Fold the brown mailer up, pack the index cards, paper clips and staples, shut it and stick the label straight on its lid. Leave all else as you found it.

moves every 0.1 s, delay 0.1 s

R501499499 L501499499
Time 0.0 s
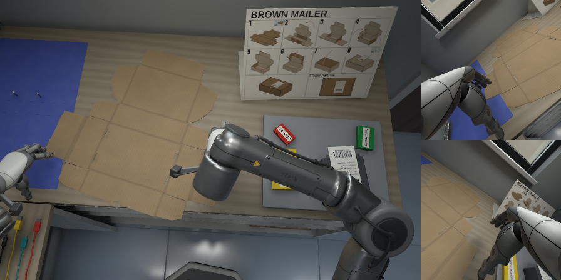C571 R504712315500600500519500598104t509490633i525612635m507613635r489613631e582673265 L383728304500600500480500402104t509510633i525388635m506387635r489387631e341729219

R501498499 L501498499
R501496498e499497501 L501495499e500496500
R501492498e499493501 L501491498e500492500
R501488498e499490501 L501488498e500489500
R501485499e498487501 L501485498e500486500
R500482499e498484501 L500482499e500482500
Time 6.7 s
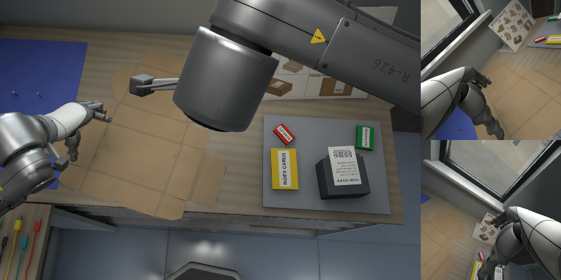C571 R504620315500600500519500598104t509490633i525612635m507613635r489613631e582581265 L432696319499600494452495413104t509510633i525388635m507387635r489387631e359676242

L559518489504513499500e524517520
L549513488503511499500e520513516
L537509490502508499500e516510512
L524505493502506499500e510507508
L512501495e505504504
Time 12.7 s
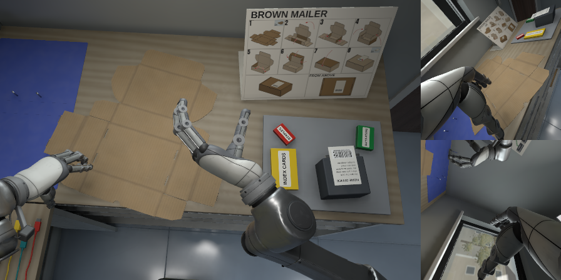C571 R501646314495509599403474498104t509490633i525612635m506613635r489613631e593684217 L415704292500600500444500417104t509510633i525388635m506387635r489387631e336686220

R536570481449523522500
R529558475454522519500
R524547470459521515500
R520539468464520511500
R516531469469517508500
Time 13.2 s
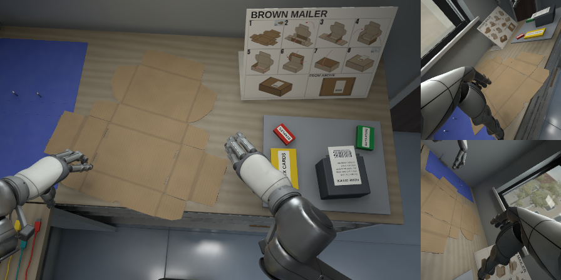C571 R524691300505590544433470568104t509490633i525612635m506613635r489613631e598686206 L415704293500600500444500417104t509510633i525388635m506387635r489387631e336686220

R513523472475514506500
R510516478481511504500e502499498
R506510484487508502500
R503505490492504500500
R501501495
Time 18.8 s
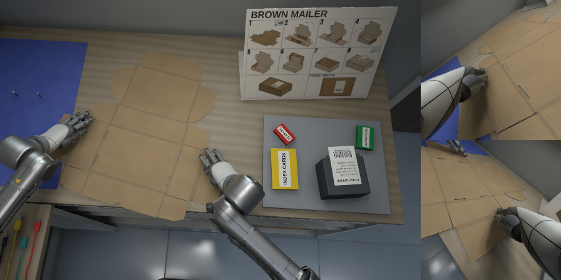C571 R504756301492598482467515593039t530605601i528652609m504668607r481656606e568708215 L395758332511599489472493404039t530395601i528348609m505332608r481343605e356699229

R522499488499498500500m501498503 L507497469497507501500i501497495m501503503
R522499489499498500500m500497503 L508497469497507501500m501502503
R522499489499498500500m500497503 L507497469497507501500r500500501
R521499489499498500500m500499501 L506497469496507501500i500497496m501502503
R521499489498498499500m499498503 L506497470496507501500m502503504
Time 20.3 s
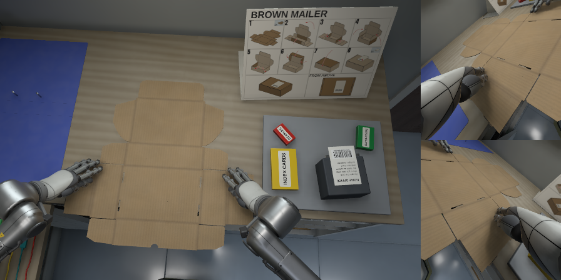C571 R523755286493598480462516591038t530605601i528652609m504666610r481656606e585703200 L401756294504598479451484414038t530395601i529348608m505334610r481344606e341698208

L500500499m500503503
R495495499501500500500m501497504 L499495505500502500500
R485483498504501500500m501496504 L498486517502505499500
R471481495509502500500m501498503 L496484527504508497500m499501501
R458494490514504500500m500502498 L494493529507511495500m499498498
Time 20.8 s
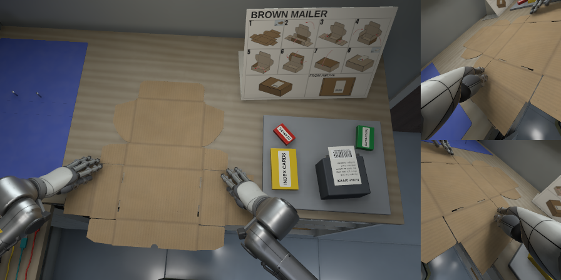C571 R521753286493598482462514592036t530605601i528652609m505663613r481656606e584703199 L400753297504598480448485416037t530395601i529348608m506337613r481344606e341697211

R450507485517505500500m500503496 L492503527509512494500m499497498
R446510483519505500500m500503497 L492507526510513493500m500498498
R446511483519504500500 L492508526510513493500
R446512483519504500500 L492509527510513493500
R447513483519505500500e438522456 L492509527509513494500
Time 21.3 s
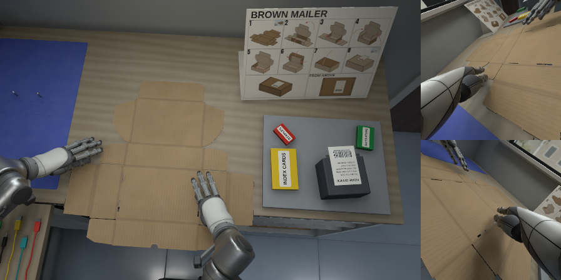C571 R495754281493599513470486594038t530605601i528652609m505666610r481656606e562720184 L397754313512599493429504429038t530395601i529348608m505335611r481344606e341692220

R447513483519505500500e438516457 L491508527509513494500
R448513484519504499500e449509468 L492508527510513494500
R449514484518504500500e465505485 L492508527510513494500
R459515486515503501500e476502495 L493508526509513495500
R477515492509501501500 L495507524508512495500
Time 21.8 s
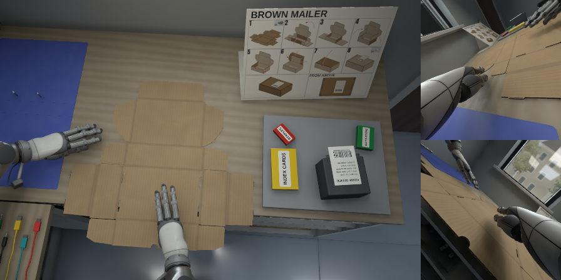C571 R470759275497591542478458588038t530605601i528652609m505666610r481656606e535728166 L393759327523597505417522449038t530395601i529348608m505335610r481344606e351691234

R491514496 L495506521507510496500
R498513498 L497503513505507498500
R500512498
R500512498 L500499498
R500512498
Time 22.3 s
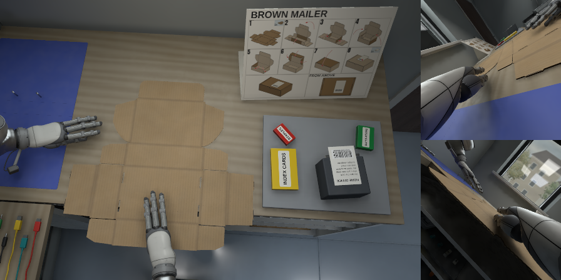C571 R461767273497585552480448583037t531606600i528652609m505666610r481656606e531728166 L391762339533594512412535468038t530395601i529348608m505335610r481344606e366685252

R500510499
Rt499496505
Rt499495506
Rt498494507
Rt498493509
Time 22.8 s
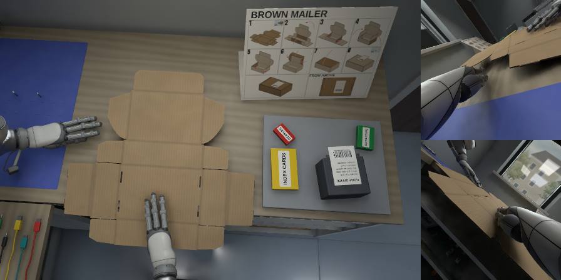C571 R461770273496585553480448583033t532610594i528652609m505666610r481656606e531728166 L391763339532594512412534467038t530395601i529348608m505335610r481344606e366686251

hold
Rt498493510 L500498499
Rt498491511
Rt497490512 L500498498
Rt497488513
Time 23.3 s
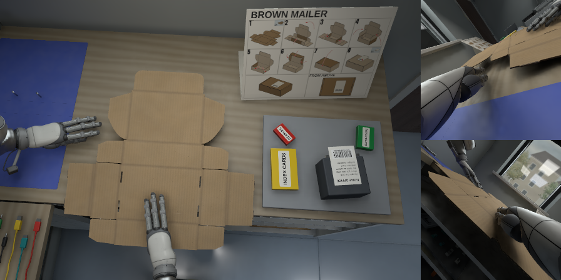C571 R461770273496585553480447583034t532609596i528652609m505666610r481656606e531728166 L390762339532594512412534467038t530395601i529348608m505335610r481344606e366685252

Rt497488514
hold
Rt497490511
Rt497490511
R502503499499500499500t498491510i501503496
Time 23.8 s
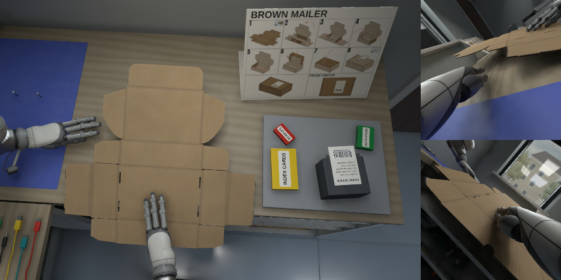C571 R460770273496585553480447583037t531606598i528652609m505666610r481656606e531728166 L390763338532594512412534467038t530395601i529348608m505335610r481344606e366685251

Rt497489513 L509498501
Rt497488513 L521498505500501500500
Rt497489513 L531498508
Rt497490511i500503496m500501498 L534497509500502500500
R503504499t497490511 L533497509
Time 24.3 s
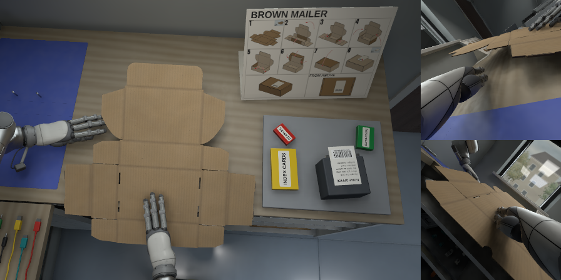C571 R460770273496584553480447582038t531605600i529652609m505666610r481656606e531728167 L397762341532594511412534468038t530395601i529348608m505335610r481344606e370686253

Rt497489512m500499500 L533498509501501500500
R503501499495501499500e498500503 L526494506501503500500
R503497498489501498500i500503496e499501507 L512484503501505499500
R503495497485501498500i500503495m500499502e499501510 L503478501500507499500
R503495497483501498500t498491509m499500501 L500477500500507499500
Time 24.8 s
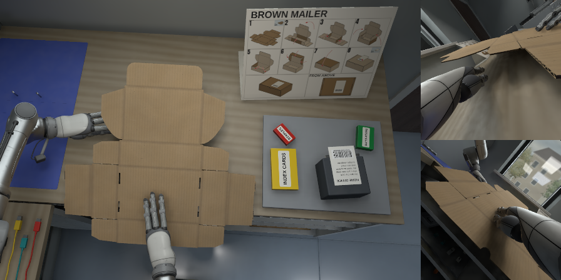C571 R460769272496586550480450584039t530604601i529652608m505666609r481656606e532728167 L411760345533594511410535472038t530395601i529348608m505335610r481344606e378684259

R502494497482501498500m499499502 L503477498500507499500
R502494496482501498500t498491508 L504479494500508499500
R502495496482501498500t499494506e495500521 L505482490500508500500
R502495496481501498500t500500501m499496505r499500500e500499530 L507485487500508501500
R501495496481500498500t500501499i501502496m499494507r500499500e503498536 L509487485500508501500
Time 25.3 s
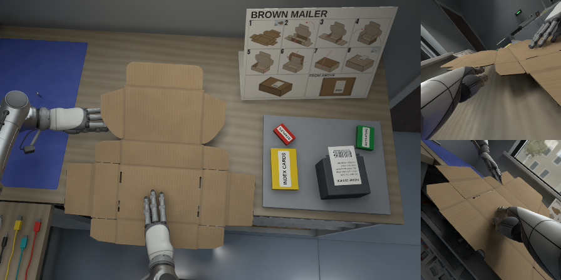C571 R461764269498597524480476595048t529598607i528654607m505669605r481658604e530728173 L412749343536593506408536486038t530395601i528348609m505335610r481344606e375680260

R501496497480500498500t501504496i501502496m499493509r500499501e503497539 L509487483500507501500i502496494
R502498497482500498500t501505494i501502495m500491510r500498502e501496533 L511489481500507502500i504495493
Rt501504496m501490512 L513494478500508503500i505494492
Rt501504497m501489513r501497504 L515497475500507504500i506494491e487505489
Ri500500501m502491511r501497504 L516498473500507504500i506495491e487505488
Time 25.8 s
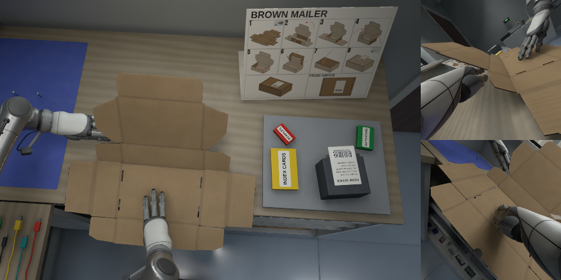C571 R461760268499600504480496598044t530603603i529655603m503671603r480658603e533727185 L416744335532595501405532498038t530395601i526349609m505335610r481344606e368684253

R502506498m502490512 L515499474500506505500i505495491
R501507498496500499500m501489513 L515503475500504507500i504497493
R501508498498500500500m501488513r500498502 L514507476501502510500i503498495
R501508498499500500500m501488513 L513509475501500513500i502499497
R502508498499500500500r500501499 L512508475501498514500
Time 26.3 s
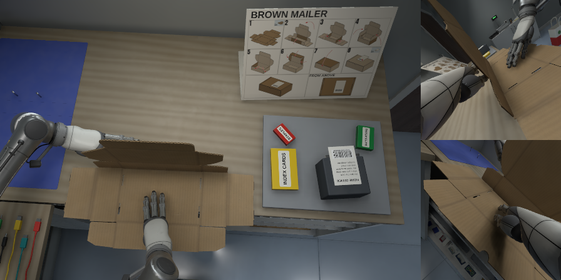C571 R461762268500600504480496598040t530605601i529655604m505667609r481655607e533727185 L423746322520598498402520505041t530396601i531343599m505335610r481344606e361688246

R502508498499500500500m500489511 L509510475501496516500i499501503
R502508498498499500500 L507510478501496513500i497502505
L504510483501497507500i497502505
L502509489500499503500i498502504
Rm500488512
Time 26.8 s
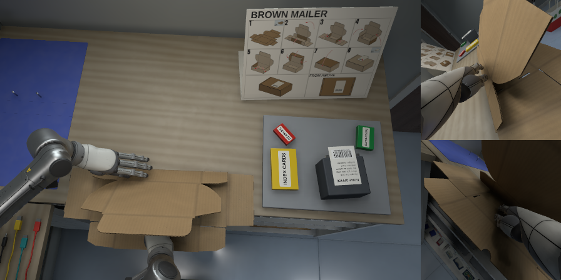C571 R461763268499600508479492598039t531606599i529655604m505666609r481656606e534727183 L426750310498600500400498499039t531395601i530344602m505335610r481344606e356690240

Rt499498503 Lt500501501
R501505498496500499500
Rt499497504
Lt500502502
hold
L494500502501500500500
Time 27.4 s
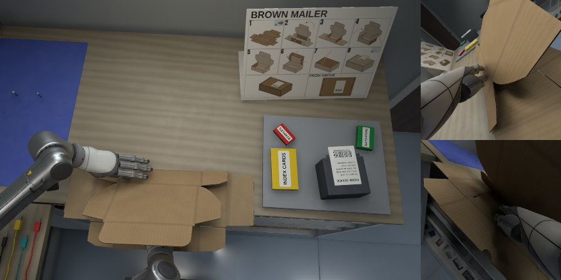C571 R461763268499600509480491598038t531606599i529655604m505666610r481656606e534727183 L426751310498600499400498499039t531395600i529345605m505335610r481344606e356690240

Rt499496504 L484497510501499496500
Rt499496505 L474495517501499494500t500501501
Rt499495505 L471496520501498495500
Rm501488512 L469499521500497496500
Rt499496505 L467501522500497497500
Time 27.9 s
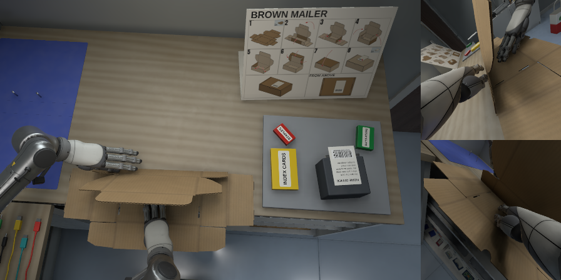C571 R461763268499600509480491598039t531606600i529655604m505666610r481656606e534727183 L419750315505600500400505497039t531395600i529345605m505335610r481344606e354688240

L464504520501496498500
R502506497 L458508517501494500500
R503496493t499495505 L452508510500495500500t500500501
R504477486496499500500t499495506e504500504 L449503500500497500500
R508473475499495501500t500499502e521498499 L454498487501499500500
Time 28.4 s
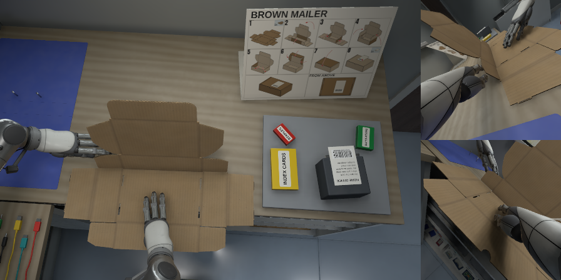C571 R461762268499600509480491598039t531605600i529655604m505665610r481656606e534727183 L399753325509600501401509489039t530395601i529345605m505335610r481344606e353685242

R516486463503489502500t501502498m499502498e541495484 L464496472501501500500
R522501455506485503500t501504496m499508492e553490469 L478496460500503500500
R525507453507484504500m499510491e556485463 L490498451500504500500
R524508454507484504500m500507493e555480463 L507500454500505500500
R524509455507484504500 L527502466499505501500
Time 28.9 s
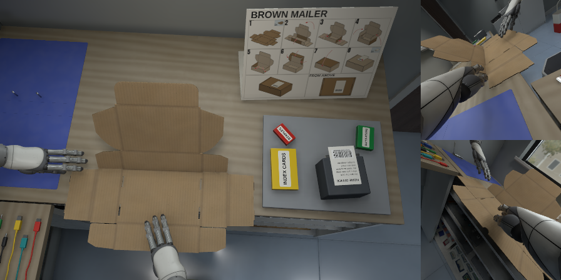C571 R469756249493599515462483591039t530604602i529655604m505663613r481656606e555723171 L379752310510599502401510491039t530396601i529345605m505335610r481344606e339684227

R524510456507484504500 L543503481499504501500
R524510455507484505500m500499500 L551503492499504501500e511509508
R520516461507484505500m500499500 L554502497500504501500
R513528473506485505500m500504495 L554502498500504501500
R506539487506486506500 L554503498500504500500
